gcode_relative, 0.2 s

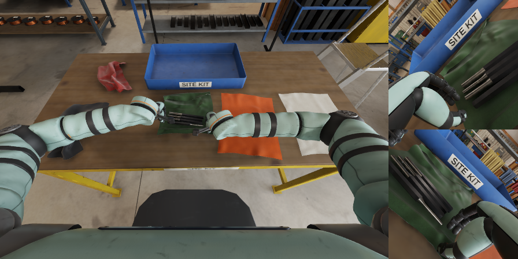R 435 -59 17, 2 8 -100, 100 -1 2, 26, tips 13 20 105, 18 59 106, 3 59 105. L 469 134 39, 2 -3 -100, -100 -1 -2, 18, tips 13 -26 103, 17 -56 105, 3 -57 105. Base. Head 0 55. Camera 99 0 557, 52 0 -86, 0 -100 0

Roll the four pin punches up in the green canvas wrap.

T1 G91 G1 X0.5 Y0.2 Z-0.1 A0.0 B0.0 C0.0 S25.7
T2 G91 G1 X-12.0 Y-0.6 Z-0.8 A0.0 B0.0 C0.0 S24.5
